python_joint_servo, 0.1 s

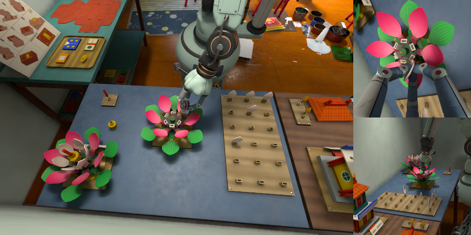R joints 2 13 141 -77 20 -50, 338 -100 145, 21 -35 -91, -48 78 -41, 0, tips 0 -9 147, 6 5 145, -6 5 145. Torso joints 280. Base. Camera 687 -99 652, -50 -5 -86, -7 100 -1
arm.servo_j([0.039, 0.225, 2.465, -1.342, 0.353, -0.868])
arm.gripper.move(0.000)
arm.move_thumb(0.000, -0.009, 0.147)
arm.move_index(0.006, 0.005, 0.145)
arm.move_middle(-0.006, 0.005, 0.145)
torso.move(0.280)
base.move(0.000, 0.000, 0.000)

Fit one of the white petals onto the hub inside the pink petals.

arm.servo_j([0.035, 0.235, 2.464, -1.382, 0.358, -0.805])
arm.gripper.move(0.001)
arm.move_thumb(0.000, 0.000, 0.142)
arm.move_index(-0.002, -0.001, 0.140)
arm.move_middle(0.002, -0.001, 0.140)
